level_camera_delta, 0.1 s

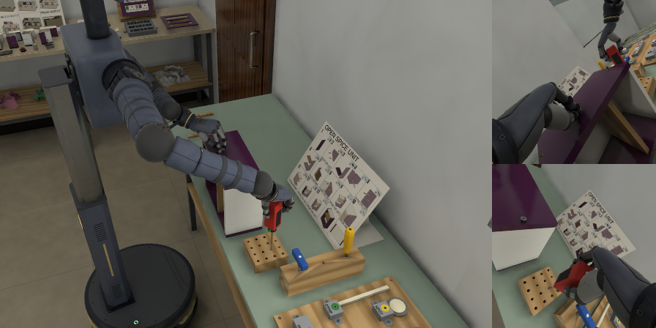R 89 995 1005, -2 100 1, 60 0 80, 36, tips 15 22 124, 21 72 125, 5 72 125, -13 70 121, -28 69 110. L -87 966 1287, 48 86 -15, -82 50 28, 0, tips 14 -48 121, 24 -48 125, 6 -54 127, -10 -41 63, -21 -40 57. Base. Camera 2086, 0 63 78, 100 -1 0

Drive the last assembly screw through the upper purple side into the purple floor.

R502504500500500500485t503539485i499476493m500487496r501493498l500500500 L502515501501500503500t502501501i498504498m500508497r500500500l500500500 B500500500
